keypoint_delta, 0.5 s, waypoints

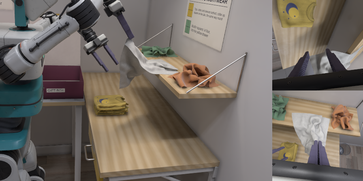R -6 203 1198, 54 83 15, 26 0 -97, 2. L -96 404 1374, 65 72 -23, 70 -46 55, 60. Base. Camera 1504, 3 36 93, 100 -9 0

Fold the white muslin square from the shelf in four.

R500500500499500504501500495 L495524464509489535536476490 B500500500
